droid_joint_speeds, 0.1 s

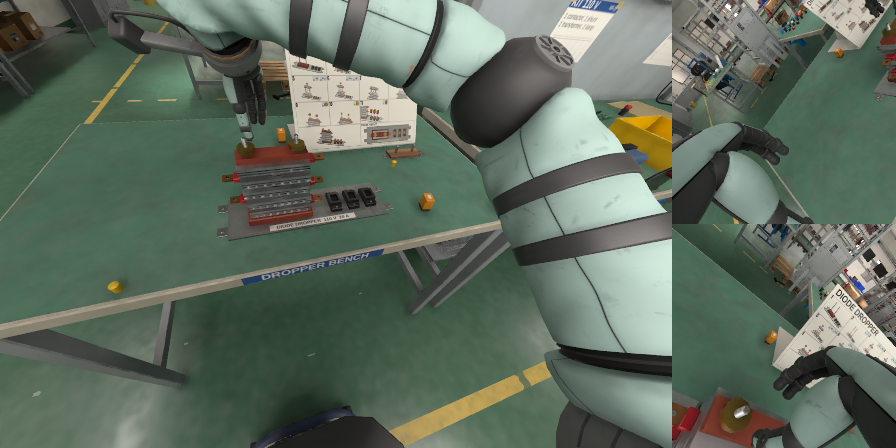R joints 124 38 -72 80 114 -123 128, 615 -16 210, 0 -1 -100, 95 -32 0, 40, tips 13 13 104, 20 65 106, 6 66 105. L joints 143 107 -83 103 142 -108 53, 469 372 320, 0 0 -100, -98 21 0, 72, tips 12 3 105, 21 -82 105, 5 -82 105. Torso joints 119. Base. Camera 235 -25 396, 60 -26 -76, -29 -95 9

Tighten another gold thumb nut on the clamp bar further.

[-0.37, 0.18, 0.51, 0.27, -0.28, 0.15, -0.78, 0.50, 0.000, 0.000, 0.000, 0.000, 0.000, 0.000, 0.000, 0.000, 0.000, 0.00, 0.00, 0.00, 0.00, 0.00, 0.01, -0.01, 0.10, 0.000, 0.000, 0.000, 0.000, 0.000, 0.000, 0.000, 0.000, 0.000, 0.001, 0.000, 0.000, 0.00]
